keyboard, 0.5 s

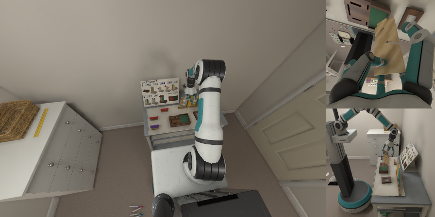R 241 760 609, 11 94 -34, 86 -26 -43, 28, tips 0 12 130, 76 -25 146, 15 23 149, -14 23 149, -76 -25 147. Base. Camera 1050, 0 82 58, 100 0 0

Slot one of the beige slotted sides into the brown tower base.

> a96 f36 s29 i2 e37 j2 x15
